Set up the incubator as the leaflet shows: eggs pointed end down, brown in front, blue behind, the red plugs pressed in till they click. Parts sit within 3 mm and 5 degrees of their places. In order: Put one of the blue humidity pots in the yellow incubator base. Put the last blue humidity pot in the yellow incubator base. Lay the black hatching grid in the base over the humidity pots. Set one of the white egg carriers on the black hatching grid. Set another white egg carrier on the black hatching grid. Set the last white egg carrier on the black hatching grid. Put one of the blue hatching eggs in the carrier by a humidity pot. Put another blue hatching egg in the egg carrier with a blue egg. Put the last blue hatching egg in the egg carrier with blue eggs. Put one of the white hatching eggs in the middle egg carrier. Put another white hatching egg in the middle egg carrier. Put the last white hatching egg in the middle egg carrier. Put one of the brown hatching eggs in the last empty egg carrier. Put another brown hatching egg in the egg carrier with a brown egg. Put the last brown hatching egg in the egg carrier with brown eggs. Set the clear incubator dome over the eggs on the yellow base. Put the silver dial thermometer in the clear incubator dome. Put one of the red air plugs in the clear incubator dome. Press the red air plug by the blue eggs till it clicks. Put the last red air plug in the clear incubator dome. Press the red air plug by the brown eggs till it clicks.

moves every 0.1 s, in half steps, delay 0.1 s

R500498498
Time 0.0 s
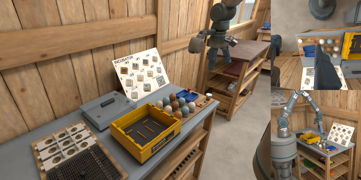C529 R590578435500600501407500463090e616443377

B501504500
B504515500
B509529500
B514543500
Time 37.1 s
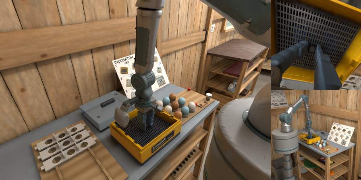C529 R502633391498600500424499435025e522476377

R502484500
R502466500
R500442498
R492430497502500500500
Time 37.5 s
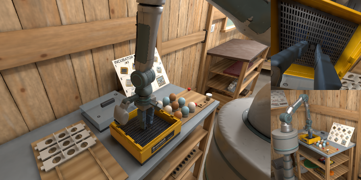C529 R502629391498600500424499435025e523474376

R468432498504500502500
R444448496504500504500
R416470494506500506500
R396486495510500507500
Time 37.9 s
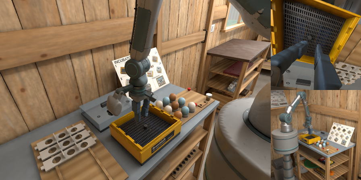C529 R494617391496600503424499435025e527465370

R388500492509500509500
R386506492509502509500
R388508492509502509500
R386508494509500511500
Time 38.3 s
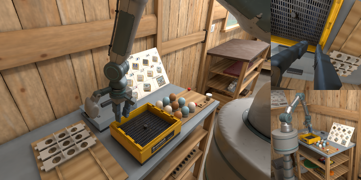C529 R472617390492599509424500435025e519469364

R388508492509500511500
R388508494509500511500
R388506492511502511500
R386506494511500511500
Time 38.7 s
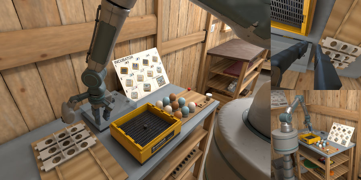C529 R448619389486598516424500436025e510477359

R386506492509500509500
R386506494509500511500
R386506494509502511500
R388508494509500511500
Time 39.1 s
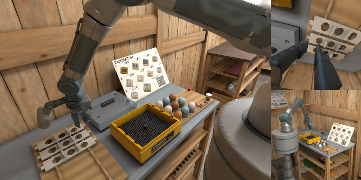C529 R425621388481596522423500436025e502489354

R388508494509500511500
R390510494511500511540
R404516493509500509540
R424526495507500509540
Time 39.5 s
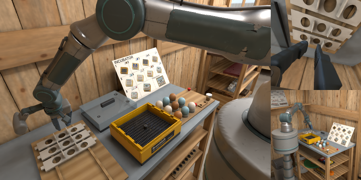C529 R403623387476593529422500437031e495506350

R454530497504500506530
R480524501
R498512502
R504502500
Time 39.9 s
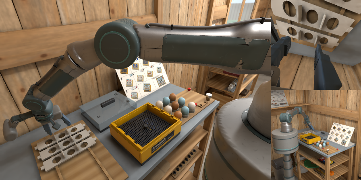C529 R394629386474592531422499437071e492522348

hold
hold
R502506498
R502516498
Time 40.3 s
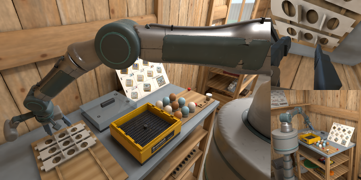C529 R394629386474592531422499437071e492522348

R504530498
R504532498
R506526500
R506512502500500500500
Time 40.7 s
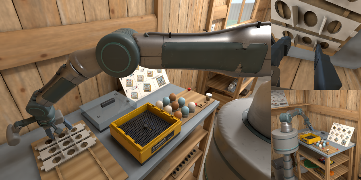C529 R394636386474592531422499437071e491527348

R506502502
hold
hold
R504496498500500500487
hold
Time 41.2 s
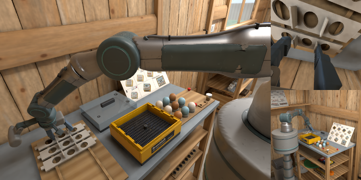C529 R394637387474592531422499437071e491530349

hold
hold
hold
R504496498500500500492
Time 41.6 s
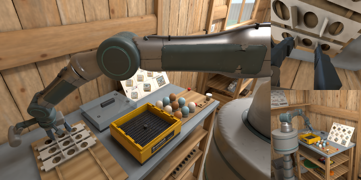C529 R394637387474592530422499437063e491530349

hold
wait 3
R506496498
hold
hold
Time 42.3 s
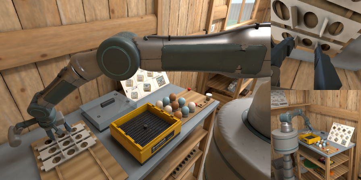C529 R394637387474592530422499437063e491529349

hold
R504480498
R506462498
R512436501
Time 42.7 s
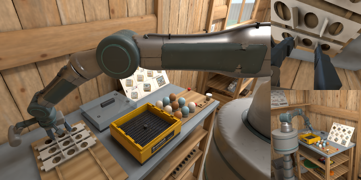C529 R394635387474592530422499437063e491528349

R526424502
R550424505
R576438509
R597458513500498498500
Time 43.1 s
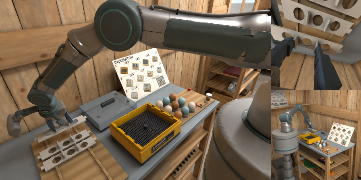C529 R401622387474592530423499437063e493511349

R609470516
R615480516
R615480516
R615482514500500498500
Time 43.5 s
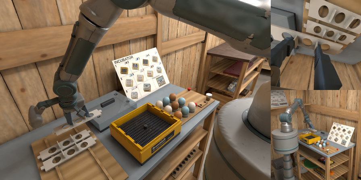C529 R422617390473592530423499436063e501490352

R615482516
R615484516
R615484516500500500500
R611484514500498500500
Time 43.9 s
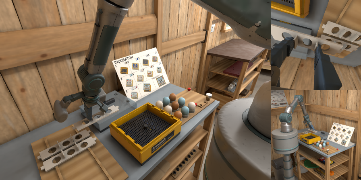C529 R444614394474592530424499435063e509477355

R609486512
R607488514
R605488513
R607488514
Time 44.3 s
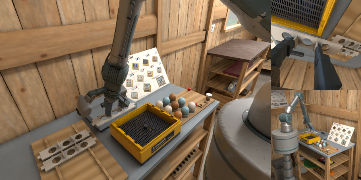C529 R464611397473592530424499435063e518467359

R609492514502500498500
R597506511
R574526509500498500500
R546536505
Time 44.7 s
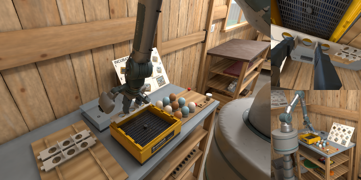C529 R484611399473591530425500434063e526461364

R522532504500500498500
R508518501
hold
hold
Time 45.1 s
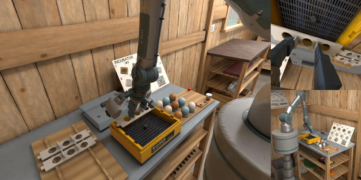C529 R488617400474592530425500434063e524466368

hold
R502500500502500502500
R500504500
R500508500502500500500
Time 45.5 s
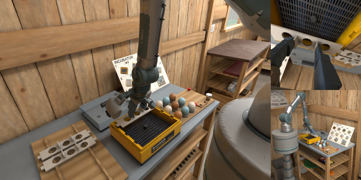C529 R488617400473591531425500434063e524466368

R500510500
R500512500
R502514500
R502508500
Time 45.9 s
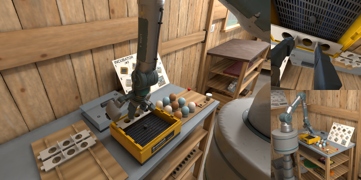C529 R487620400474591531425501434063e522468369

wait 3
R502498498
R502498498500500500510
R502498498500500500507
hold
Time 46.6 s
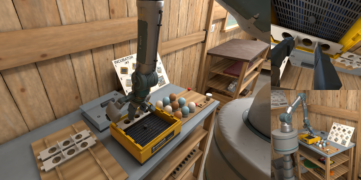C529 R487621400474591531425501434063e521470369

hold
hold
R502498498
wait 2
R502496498
R502494498
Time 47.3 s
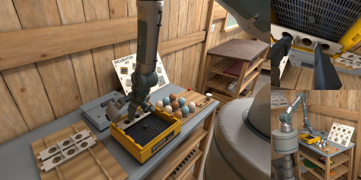C529 R487621400474591531425501434070e521470369

R500482496
R496468494
R475458488498500500500
R453460485496502498500
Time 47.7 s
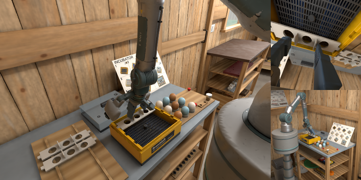C529 R486618399474591531425501434070e523467368

R439476480494502496500
R439494478494500496500
R443504480496500496500
R445506482496500498500
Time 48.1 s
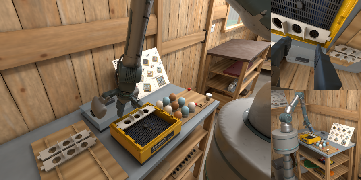C529 R474614396477593528424501435070e521465362

R445506480496500498500
R445510480494500498500
R443510480
R439512478494502498500
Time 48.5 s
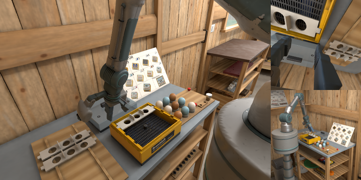C529 R462616392479594525424500435070e516469359

R428514475494502496500
R416516468492500495500
R404520465492500495500
R398520463492500495500
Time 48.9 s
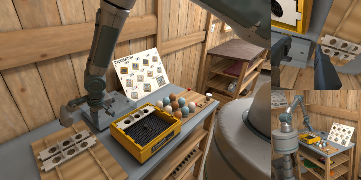C529 R447620387482596521424500436070e509477356

R396520461492500495500
R396520463490500495500
R394520463490502495500
R396522465492502495500
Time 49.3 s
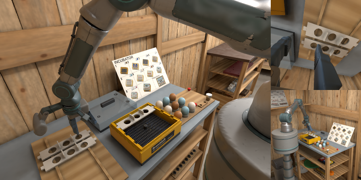C529 R425624380487598515423500436070e500491352

R406522467494500496500
R424520475494500498500
R449516482496500500500
R473512490
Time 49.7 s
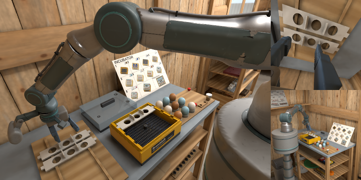C529 R407629374491599511423500437070e493513349

R490506495500500502500
hold
hold
hold
R504496500
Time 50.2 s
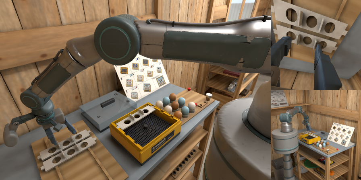C529 R405631373491599510423499437070e492519348

R504498500
R504506500
R504516500498500500500
R502528498
R502530500498500498500
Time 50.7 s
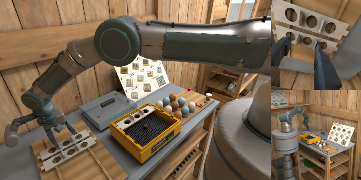C529 R405633373491599510423499437070e492521348

R506524500
R508512503
hold
hold
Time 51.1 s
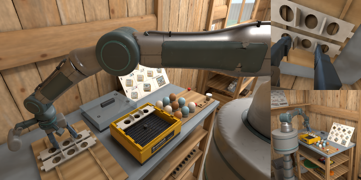C529 R405638374492599509423499437070e491527349

hold
R504498498500500500487
hold
R504496498
hold
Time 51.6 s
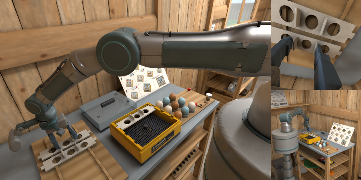C529 R405639374492599509423499437064e491527349

hold
R504496498500500502492
hold
hold
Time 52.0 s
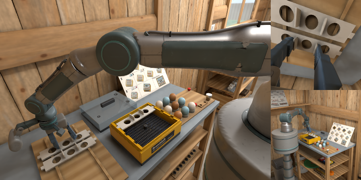C529 R405638374491599509423499437063e491526349

R502494500
R502480500
R506460498
R516434499
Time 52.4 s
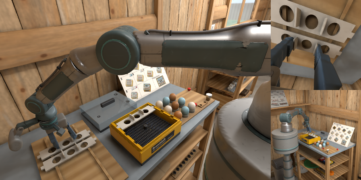C529 R405638374491599509423499437063e492525349

R530420502
R558420508
R583434512
R605452515500498498500
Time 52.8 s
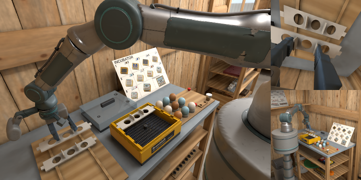C529 R410624374490599509423498437063e494507349

R615464516
R619472518
R621474516
R621474518500498498500
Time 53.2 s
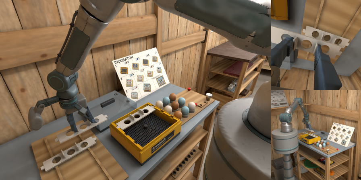C529 R432617378490599509423498436063e503485352

R621474516
R619474518
R619474516
R619474518
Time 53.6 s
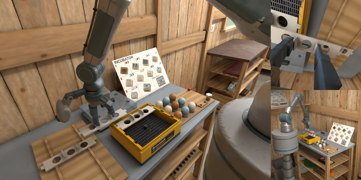C529 R455612381490599509424498435063e514471355

R621474518500498498500
R619474518
R617478516
R607494516
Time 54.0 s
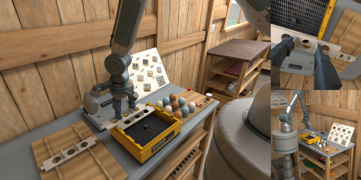C529 R479608385490599509425498434063e525460359

R591516512
R561540510500498498500
R536556505
R516552501502500498500
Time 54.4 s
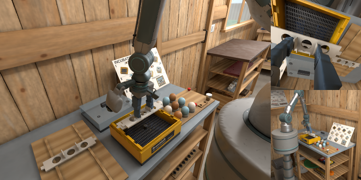C529 R497610387490599509425499434063e531457364

R508536499
R504514498
hold
hold
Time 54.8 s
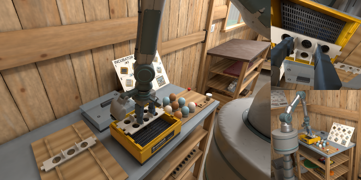C529 R499619388492599509425500434063e526463367

hold
hold
hold
R502500498
hold
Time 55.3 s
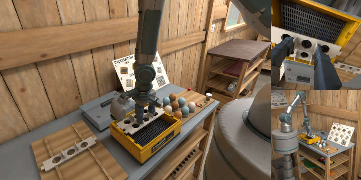C529 R499619388491599510425500434063e526463367

hold
R504500498
hold
hold
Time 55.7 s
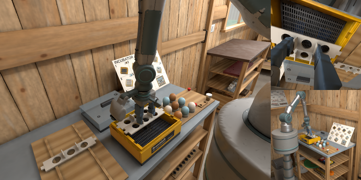C529 R498619388491599510425500434063e526464367

hold
R504502496
R504504496
R502508498
R502512498
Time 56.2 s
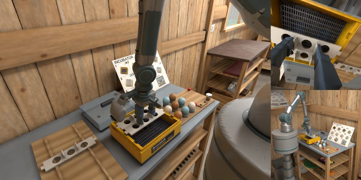C529 R498619388491599510425500434063e526464368

R504516498500500500500
R504516496
R504510496
hold
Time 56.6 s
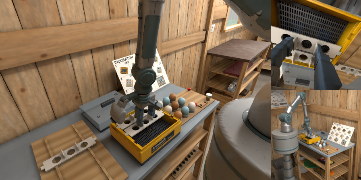C529 R498623388492599509425500434063e524467369

hold
hold
hold
hold
R504500498502500502510
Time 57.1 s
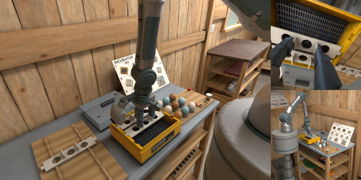C529 R498623388492599509425500434063e523467369

R504500498502500502507
hold
hold
hold
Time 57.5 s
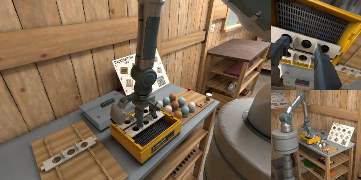C529 R498623388492599509425500434072e523467369

hold
R502498496
hold
hold
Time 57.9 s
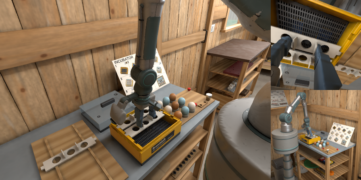C529 R498623387492599509425500434070e523467369

hold
R502492498500500500500
R500484498
R500478496
R500478496
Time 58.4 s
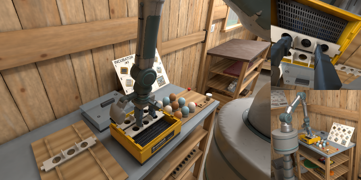C529 R498622387491599510425500434070e524466368

R480474493498500498500
R451470483496500498500
R418476468494500498500
R399492459494500498500
